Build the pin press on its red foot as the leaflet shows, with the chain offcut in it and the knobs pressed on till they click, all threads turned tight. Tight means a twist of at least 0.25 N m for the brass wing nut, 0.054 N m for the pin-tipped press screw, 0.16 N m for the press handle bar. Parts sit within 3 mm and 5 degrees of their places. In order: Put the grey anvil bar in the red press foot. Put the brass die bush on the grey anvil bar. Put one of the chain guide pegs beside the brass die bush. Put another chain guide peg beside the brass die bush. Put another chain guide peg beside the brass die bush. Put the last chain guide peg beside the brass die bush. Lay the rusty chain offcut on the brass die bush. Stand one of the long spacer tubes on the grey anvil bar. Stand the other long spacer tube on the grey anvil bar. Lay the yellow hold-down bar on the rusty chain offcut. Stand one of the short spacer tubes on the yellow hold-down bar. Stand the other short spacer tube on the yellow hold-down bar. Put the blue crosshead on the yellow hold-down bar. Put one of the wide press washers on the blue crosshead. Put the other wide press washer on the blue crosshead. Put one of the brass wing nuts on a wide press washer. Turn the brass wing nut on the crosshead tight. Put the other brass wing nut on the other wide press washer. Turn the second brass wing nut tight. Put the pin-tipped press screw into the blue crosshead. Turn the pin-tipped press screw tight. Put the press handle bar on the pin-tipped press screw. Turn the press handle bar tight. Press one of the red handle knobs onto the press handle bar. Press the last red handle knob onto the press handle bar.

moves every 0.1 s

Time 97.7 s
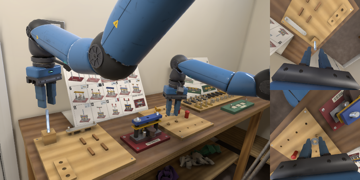C517 R546584434500600501400500492027e604529380 L429563388500600500463500407028e490511337

R475479477500538500500
R476479476500538501500
R477480476500537501500
R477484477499535500500
R479489479499533500500
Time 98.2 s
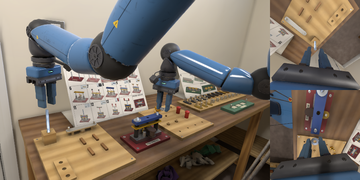C517 R532573421500600501419500559027e599528379 L429563388500600500463500407028e490511337

R484498485500525500500
R490504491500516500500
R495504496500508501500
R499501498
hold
